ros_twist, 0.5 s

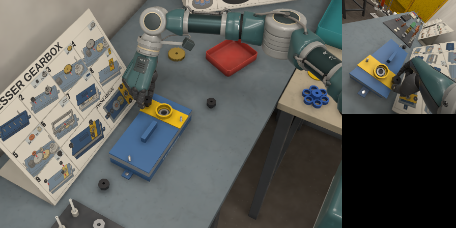R 623 -166 77, 0 0 -100, -9 100 0, 17, tips 17 24 125, 15 68 125, 7 45 63, -10 43 56, -22 42 51. Base. Camera 171 486 1043, 30 -53 -79, -87 -50 0

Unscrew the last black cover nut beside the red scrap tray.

twist: {linear: {x: 0.001, y: -0.001, z: 0.001}, angular: {x: -0.01, y: 0.00, z: -1.60}}
gripper: {position: 0.023}
thumb: {thumb_x: -0.005, thumb_y: -0.008, thumb_z: 0.000}
index: {index_x: 0.000, index_y: 0.005, index_z: 0.000}
middle: {middle_x: -0.002, middle_y: -0.002, middle_z: 0.020}
ring: {ring_x: 0.001, ring_y: -0.006, ring_z: 0.017}
little: {little_x: 0.000, little_y: -0.005, little_z: 0.011}
cmd_vel: {linear: {x: 0.000, y: 0.000}, angular: {z: 0.000}}
